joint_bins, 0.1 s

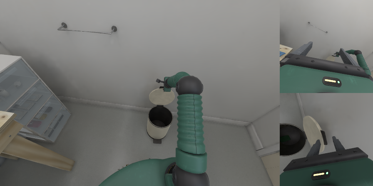R joints 30 55 1 82 5 5 84, 647 -524 650, 54 -29 -79, 70 -37 61, 50. L joints 101 5 28 109 73 112 78, 346 362 1114, 73 -68 -7, -65 -72 25, 110. Torso joints 412. Base. Head -25 50. Camera 102 -33 1395, 58 -27 -77, -42 -91 0

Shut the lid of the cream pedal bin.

128 128 128 128 128 128 128 115 128 128 128 128 128 128 128 255 128 128 128 128 128 128
